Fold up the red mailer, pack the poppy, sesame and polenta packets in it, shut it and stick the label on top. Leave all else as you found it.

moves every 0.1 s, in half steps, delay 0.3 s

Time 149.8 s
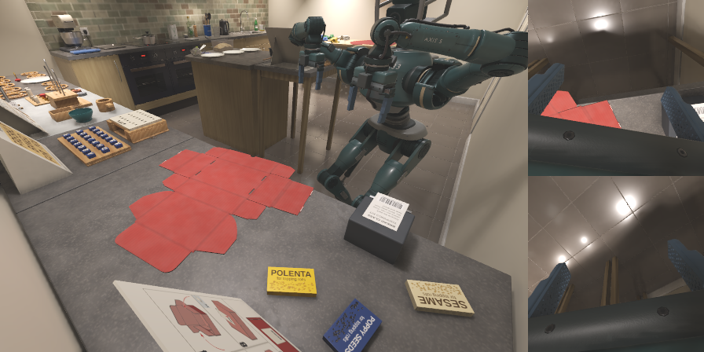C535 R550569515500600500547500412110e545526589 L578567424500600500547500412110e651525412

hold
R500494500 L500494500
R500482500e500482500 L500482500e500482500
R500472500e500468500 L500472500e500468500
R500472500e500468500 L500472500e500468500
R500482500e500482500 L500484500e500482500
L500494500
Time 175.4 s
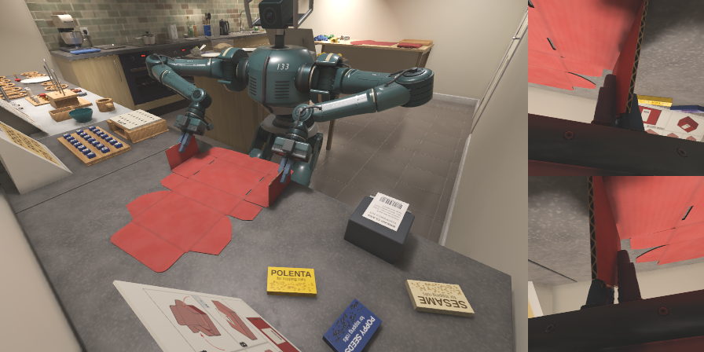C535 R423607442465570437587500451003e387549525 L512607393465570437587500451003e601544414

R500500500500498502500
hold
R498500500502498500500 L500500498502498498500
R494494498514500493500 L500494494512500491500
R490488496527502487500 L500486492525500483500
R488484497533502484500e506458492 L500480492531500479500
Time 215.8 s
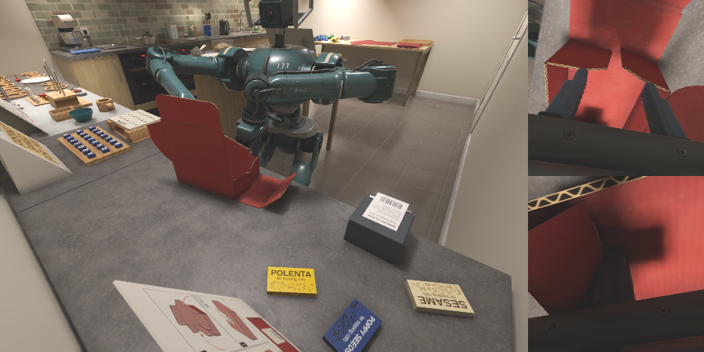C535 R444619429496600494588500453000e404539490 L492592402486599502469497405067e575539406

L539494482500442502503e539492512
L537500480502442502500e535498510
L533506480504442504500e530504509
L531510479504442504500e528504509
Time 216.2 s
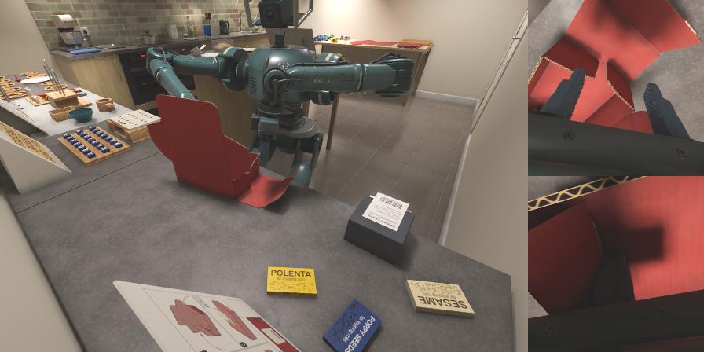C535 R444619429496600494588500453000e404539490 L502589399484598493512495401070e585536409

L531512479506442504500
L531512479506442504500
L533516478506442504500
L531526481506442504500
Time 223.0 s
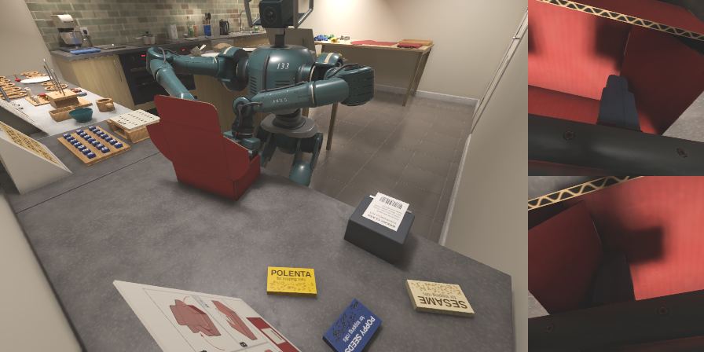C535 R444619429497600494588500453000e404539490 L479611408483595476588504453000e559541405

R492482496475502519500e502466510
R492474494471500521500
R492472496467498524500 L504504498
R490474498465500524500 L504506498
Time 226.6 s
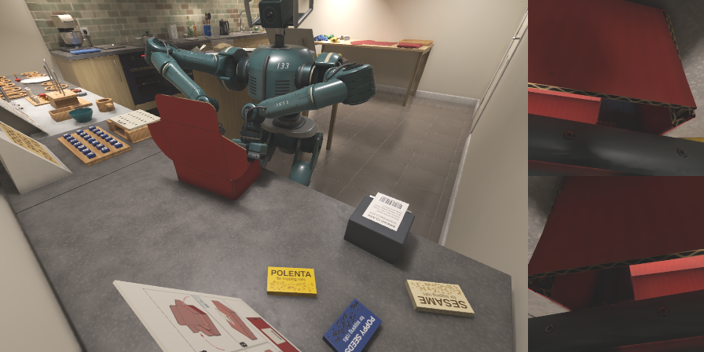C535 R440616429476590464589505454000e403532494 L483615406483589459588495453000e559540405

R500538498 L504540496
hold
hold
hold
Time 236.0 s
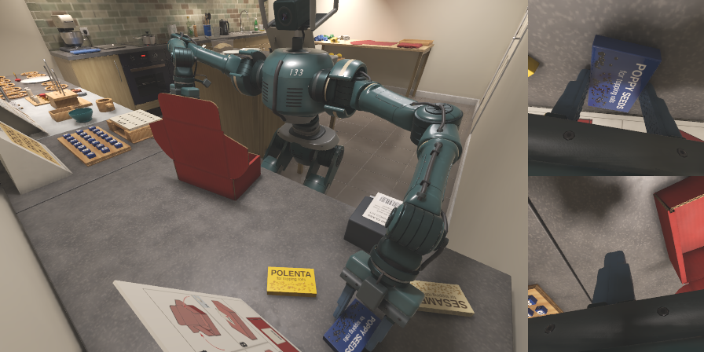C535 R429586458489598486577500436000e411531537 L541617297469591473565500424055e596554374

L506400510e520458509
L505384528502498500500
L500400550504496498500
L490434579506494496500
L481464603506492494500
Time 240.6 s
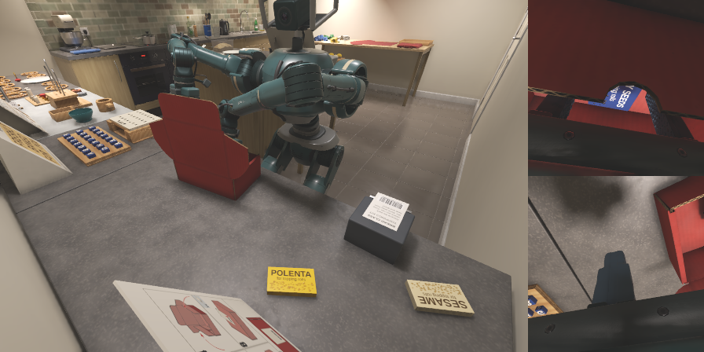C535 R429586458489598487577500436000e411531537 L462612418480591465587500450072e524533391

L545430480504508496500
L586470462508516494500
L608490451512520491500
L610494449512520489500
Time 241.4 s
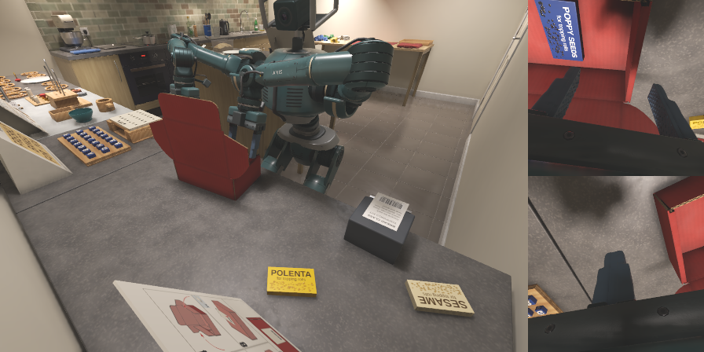C535 R429586458489598486577500436000e411531537 L489589405481596477577499436078e560525377

L605498441508522492500
L599502433506524492500
L592504422504524494500
L586508414502526496500
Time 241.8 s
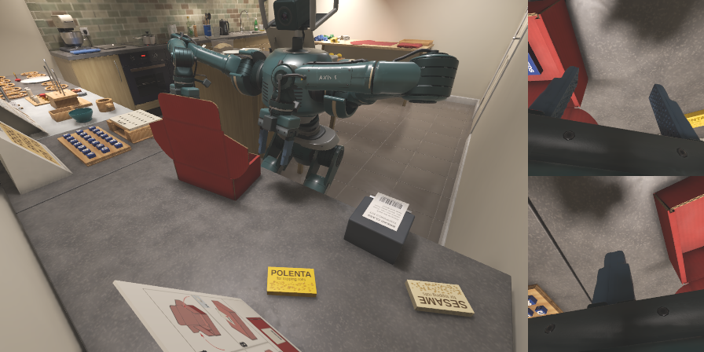C535 R429586458489598486577500436000e411531537 L512588394484598486566500425081e591532376

L582510410500526498500
L578510408500526498500
L578510406500526498500
L578512404498526498500
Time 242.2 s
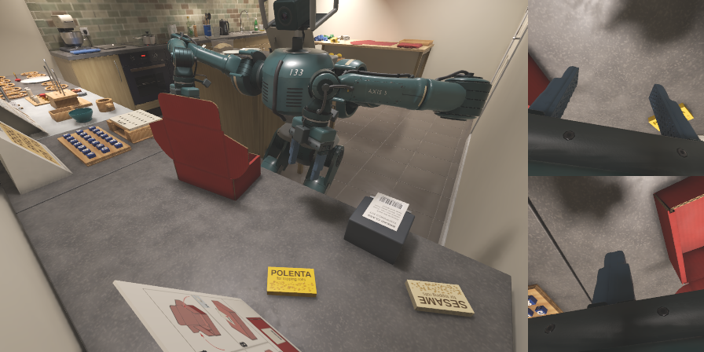C535 R429586458489598486577500436000e411531537 L529589379484598491552500415081e609542381

L580512406498526498500
L580510406498526498500
L580510406500524498500
L578510406500524498500
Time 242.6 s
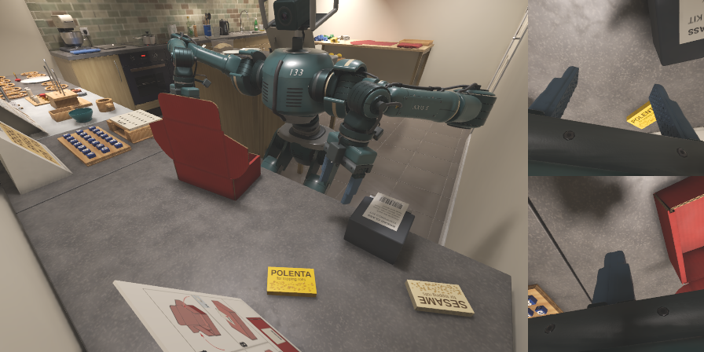C535 R429586458489598486577500436000e411531537 L547591357483598495532500405081e623551390

L580512406498526498500
L580512406498526498500
L580510406498526498500e477486483
L578510406498526498500e467478474
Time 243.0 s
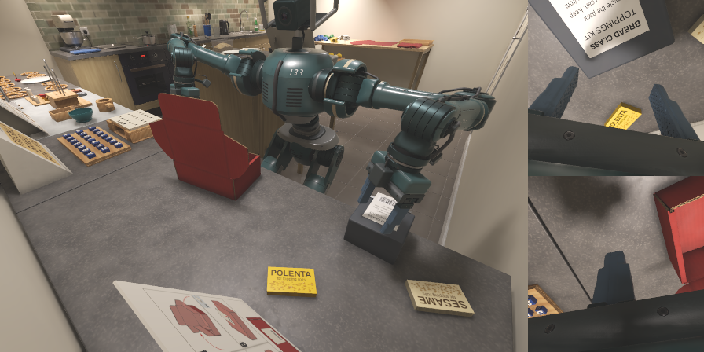C535 R429586458489598486577500436000e411531537 L564593337482598498513501401081e625552391

L576508408498526498500
L572510415498524498500
L547508442498514498500
L519504475
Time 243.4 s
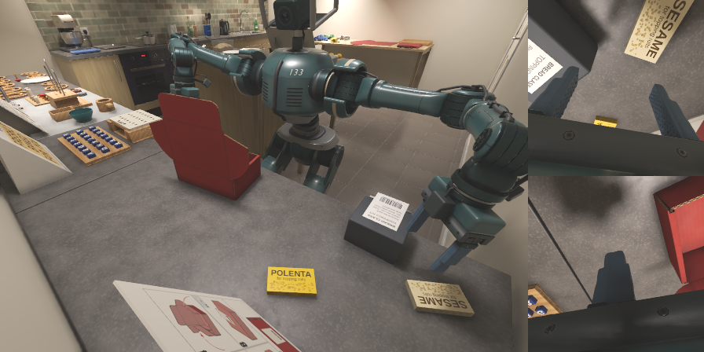C535 R429586458489598486577500436000e411531537 L581594318482598502494501400081e618549386

hold
hold
hold
hold
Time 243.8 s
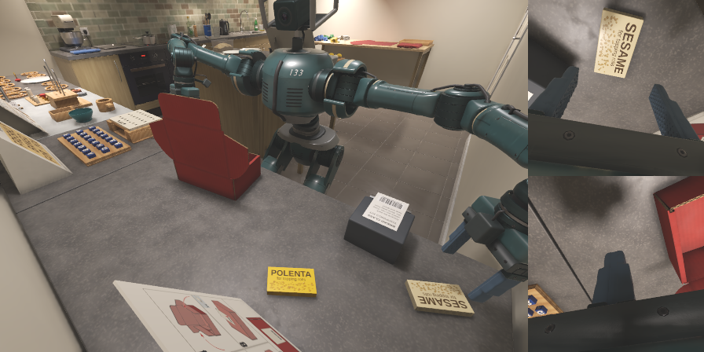C535 R429586458489598486577500436000e411531537 L587595311482598502487500401081e613547382

L502542504
L504582506
L504588506
L498570504
L496556502
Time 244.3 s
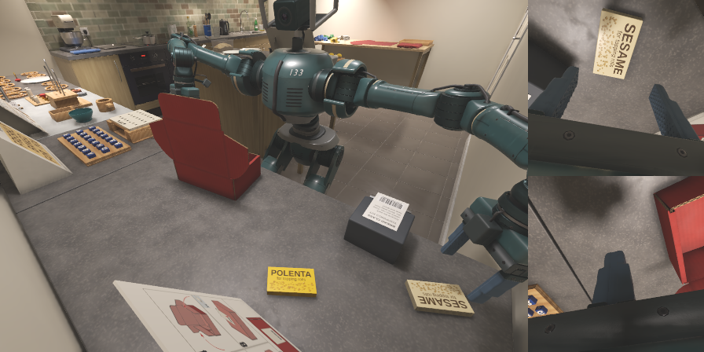C535 R429586458489598486577500436000e411531537 L587601311483599502487500401081e614550383

L496546500
L498526500
hold
hold
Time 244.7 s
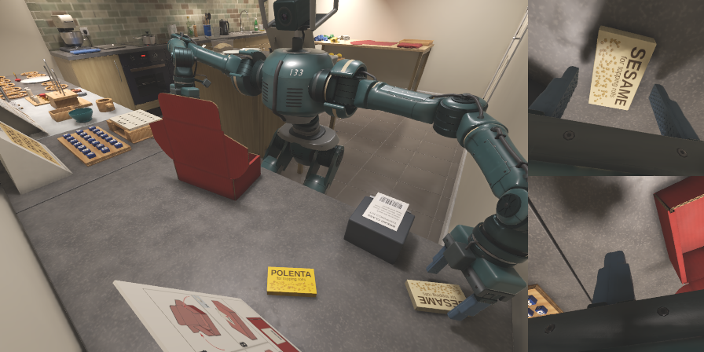C535 R429586458489598486577500436000e411531537 L587616312483599502488500401081e614553383

L500500500500500500468
hold
hold
hold
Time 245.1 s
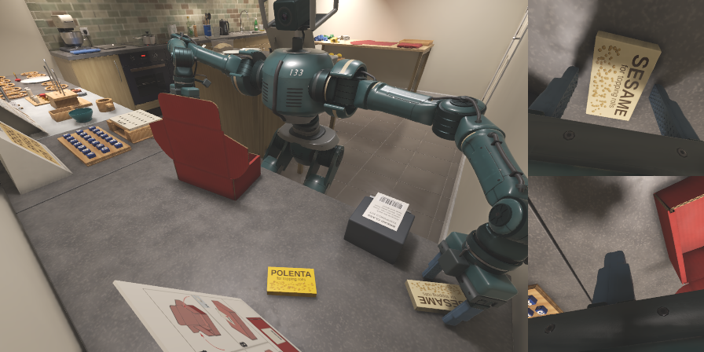C535 R429586458489598486577500436000e411531537 L587618312483599502488500401080e614554383

hold
hold
hold
L500500500500500500492
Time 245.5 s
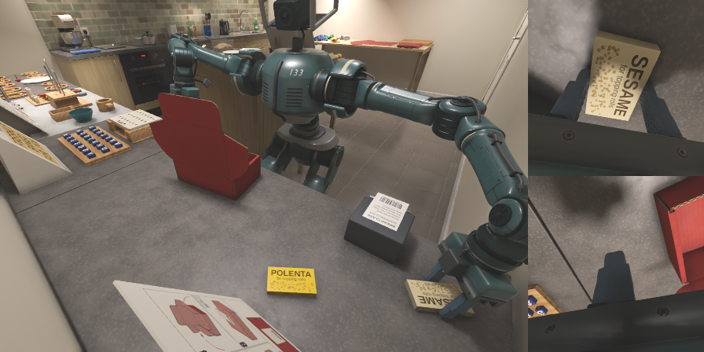C535 R429586458489598486577500436000e411531537 L587618312483599502488500401055e614554383

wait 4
L498448500
L496398502e504472504
L485380519500494500500e515468511
L468398538502488500500
L447434563502482500500
L430468581500478500500
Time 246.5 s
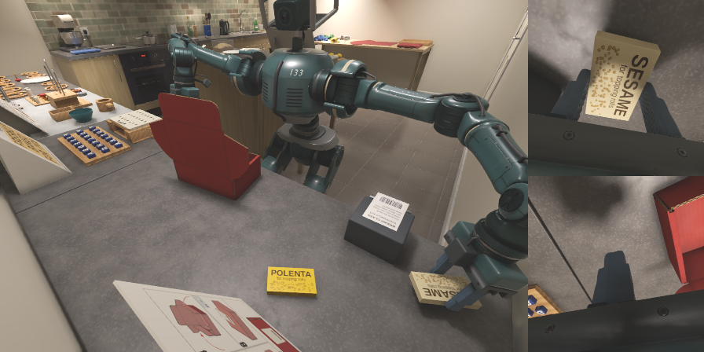C535 R429586458489598487577500436000e411531537 L586604312483598501488499401055e616549384

L422486592500474500500
L420492594502474502500
L420496594502474502500
L420496594502474502500
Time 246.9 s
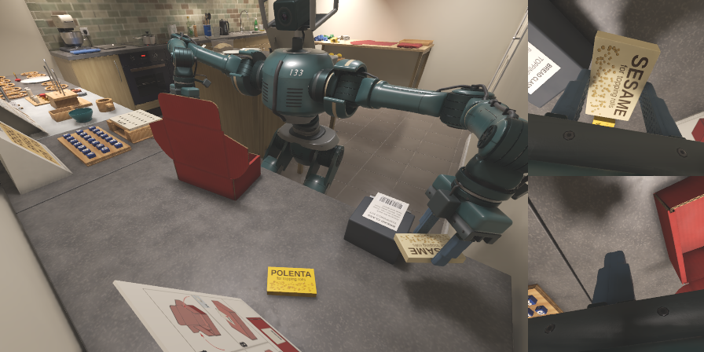C535 R429586458489598487577500436000e411531537 L574592326483599498503499400055e623551390

L420496596502472502500
L418496596502474502500
L418496594502474502500
L418496594502474502500e467474475
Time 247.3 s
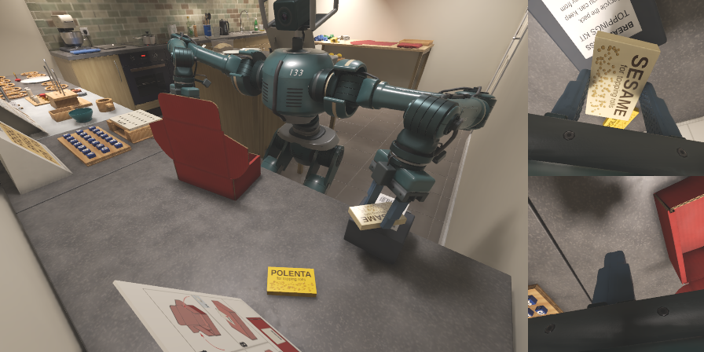C535 R429586458489598487577500436000e411531537 L557590346484599495522499403055e625552392

L420496596502474500500e459462470
L420494596502474500500
L420496594502472502500
L418496592502472502500
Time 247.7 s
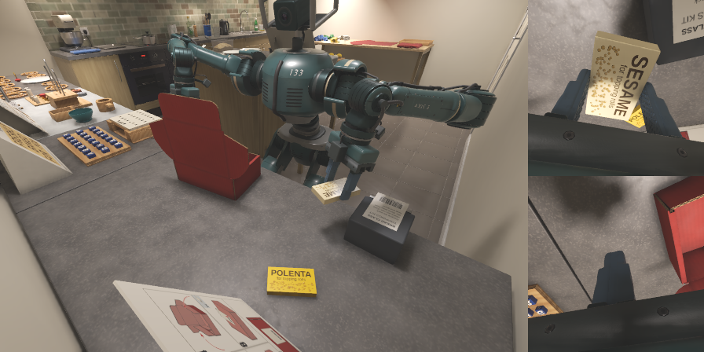C535 R429586458489598487577500436000e411531537 L540589366484598492541499409055e619547387

L412496588502474500500
L406498582504476500500e376442468
L399500573502478502500e367448478
L395502563502478502500e361456490
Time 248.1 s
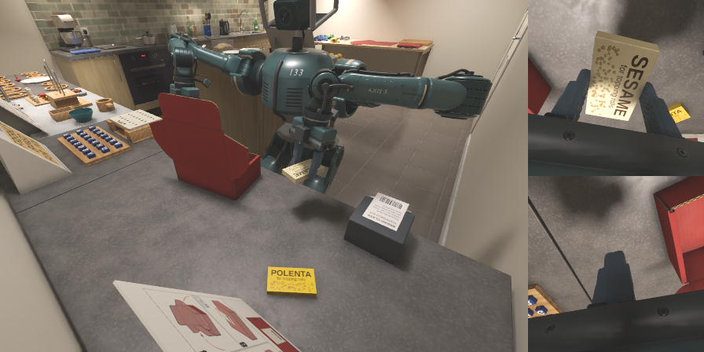C535 R429586458489598487577500436000e411531537 L525588383486598489557499418055e606540380

L389502557502478502500e358464503
L386502553502478502500e361472514
L386504551502480502500e365480526
L386504551500480502500
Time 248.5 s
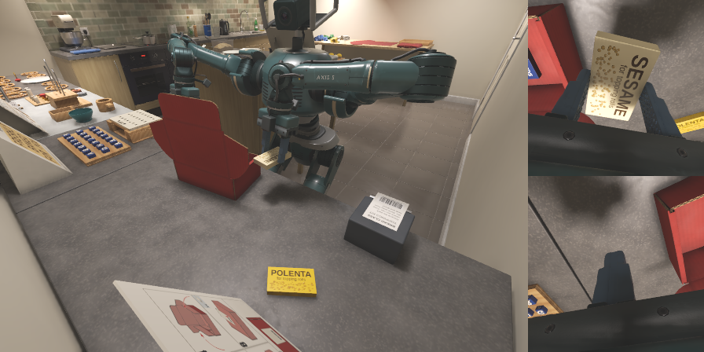C535 R429586458489598487577500436000e411531537 L501588400489598487572499430055e571526376

L386506549500480500500
L390516549502480502500
L418554538502486502500
L451590522500492502500e439540521
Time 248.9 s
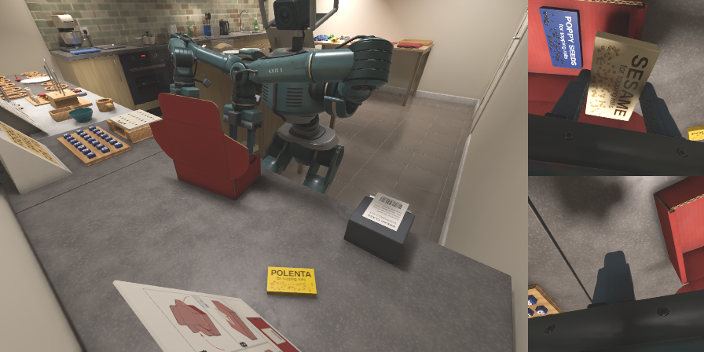C535 R429586458489598487577500436000e411531537 L480588409490598485581499441055e550523381

L478598511e462542508
L492586504e478540499
L498562502e488532497
L500540500e492522498
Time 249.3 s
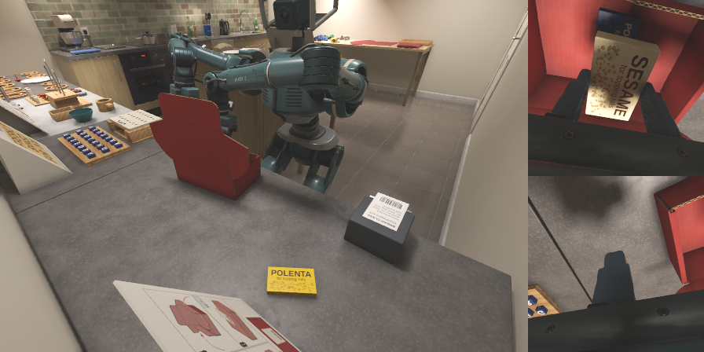C535 R429586458489598487577500436000e411531537 L462601417492598484587499451055e528531388

L500520500e496510500
hold
hold
hold
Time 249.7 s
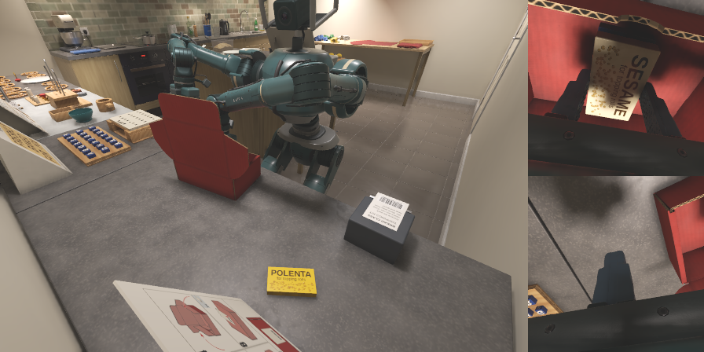C535 R429586458489598487577500436000e411531537 L462612417491598484587500450055e527535388

L498502502500500500517
hold
L500502500
hold
hold
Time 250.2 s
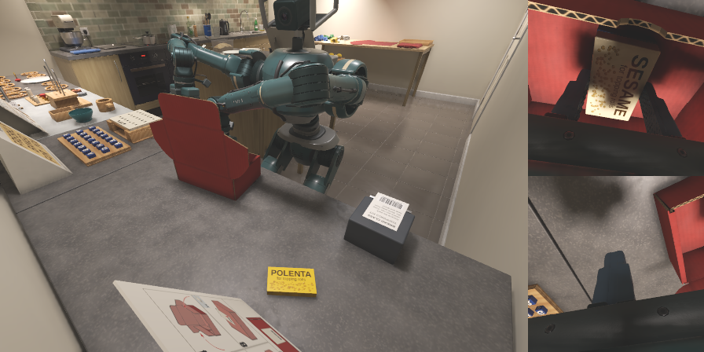C535 R429586458489598486577500436000e411531537 L462613418492598484587499450056e526536388

hold
L500478500
L500438500
L498408500500500500504
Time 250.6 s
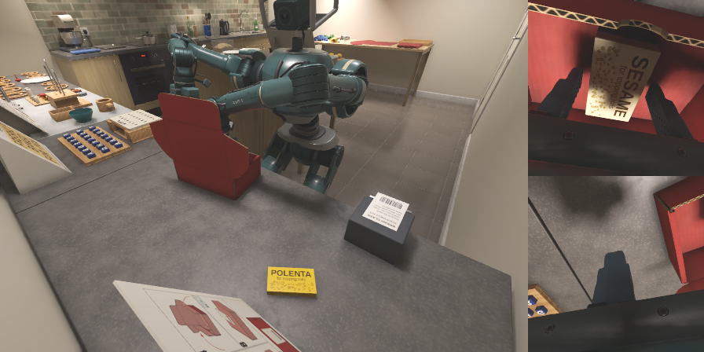C535 R429586458489598486577500436000e411531537 L462613418492598485587500450072e526536388

L500402500e518452507
L524422489500502500500e538458494
L565458469500510500500e571476469
L594486456500514500500e598490451
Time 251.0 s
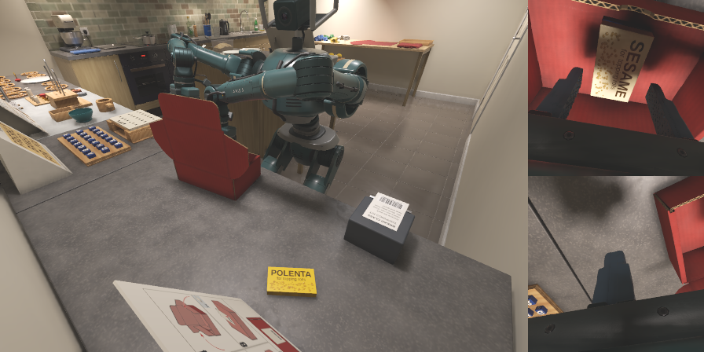C535 R429586458489598486577500436000e411531537 L462599418491598485587500450076e530528389

L604494451500516500500e610498453
L604494453500516498503e614504461
L606494453500516498500e621510468
L606494451500516498500e627514478
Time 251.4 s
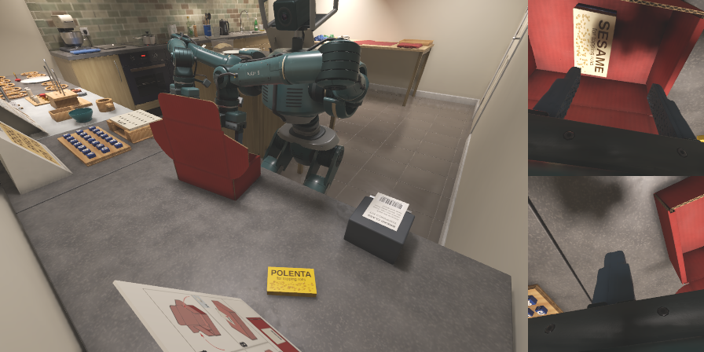C535 R429586458489598486577500436000e411531537 L476591411490598485583500444076e549524380

L604494451500516500500e632522488
L602494449500518498500e632532498
L600494445500518498500e631538510
L589498434500522498503e621544518
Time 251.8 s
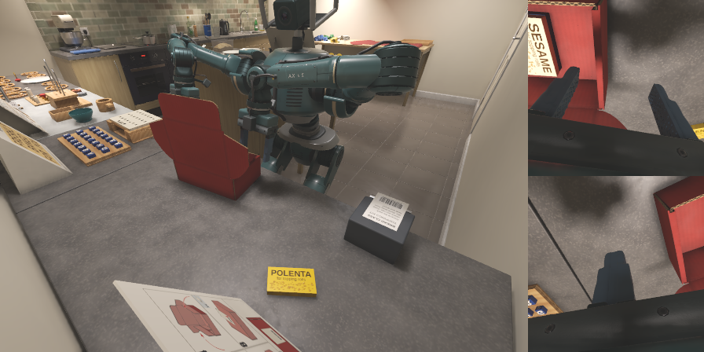C535 R429586458489598486577500436000e411531537 L496589402488598486576500435079e569526376

L570502417500526498500e601546521
L545506400500532498500e571538519
L523510391500534498500
L509512385500536500500
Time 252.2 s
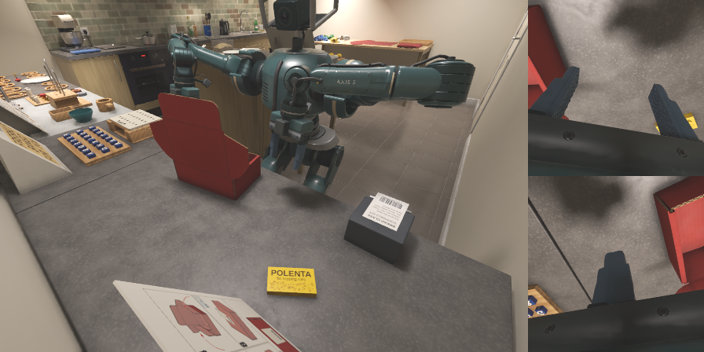C535 R429586458489598486577500436000e411531537 L519588388486598489564500423082e602537379

L503514384498536500500
L501514384498536500500
L499514386498536498500
L499514386498536498500
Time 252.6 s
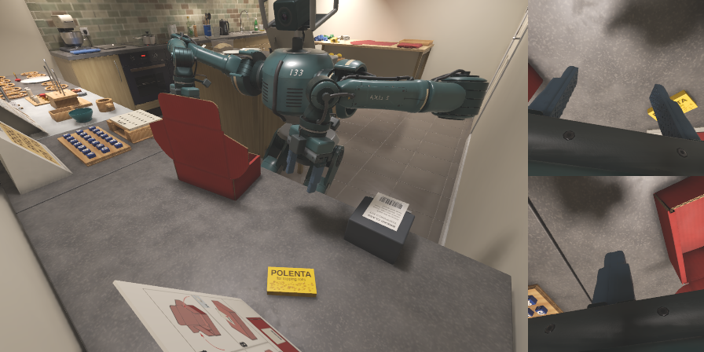C535 R429586458489598486577500436000e411531537 L524590364484598493543501409082e606542379

L501514384498536500500e451498480
L501512384498536500500e443498481
L499512384498536500500e425500477
L498512410498528500500
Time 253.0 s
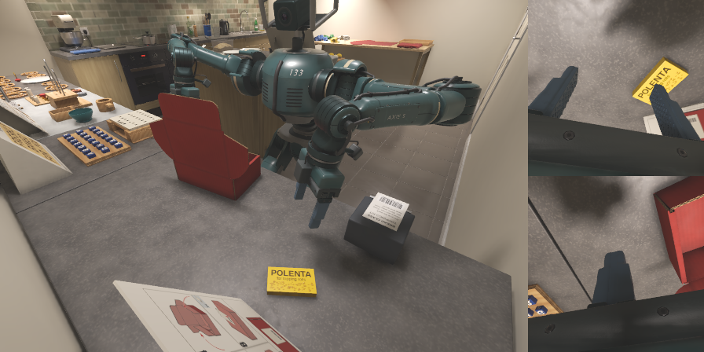C535 R429586458489598486577500436000e411531537 L524593343483599497520501402082e601543377

L498508454
L499502488
hold
hold
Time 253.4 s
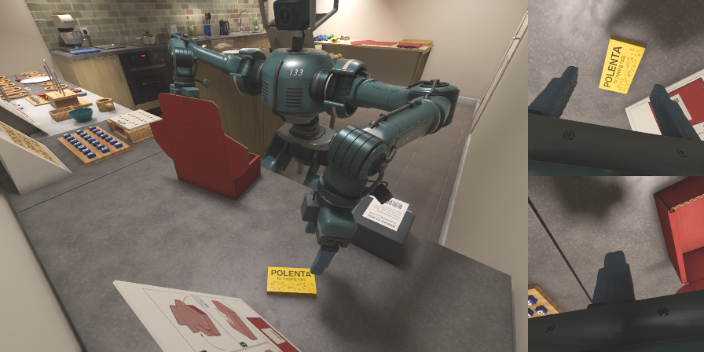C535 R428586458489598487577500436000e411531537 L524595320483598502494501400082e586543372

L476540501500500500500
L454576504500502500500
L452586504
L468572503
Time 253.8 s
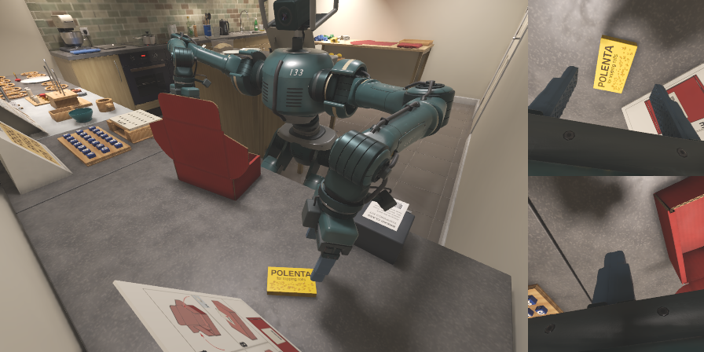C535 R429586458489598486577500436000e411531537 L524595319483598501494500400082e586543373

L482558503
L490548500
L496528500
hold
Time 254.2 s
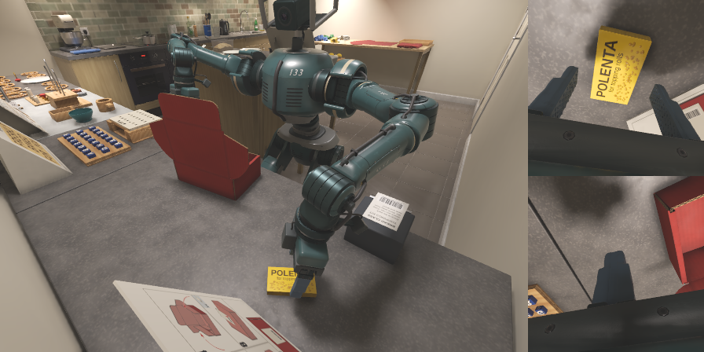C535 R429586458489598486577500436000e411531537 L516611320483599501493500400082e579550371

hold
L500500500500500500467
hold
hold
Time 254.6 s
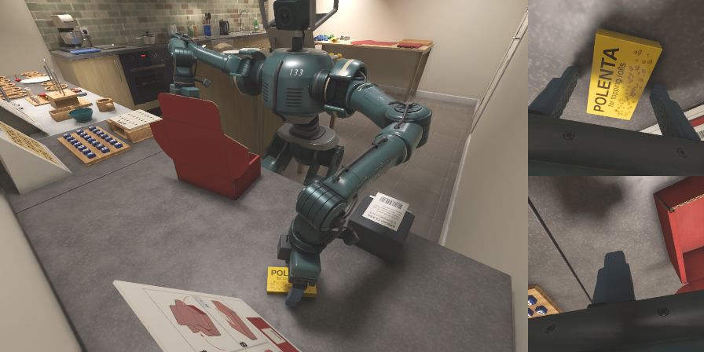C535 R429586458489598486577500436000e411531537 L514618320483599501493500400082e578553371

hold
hold
hold
hold
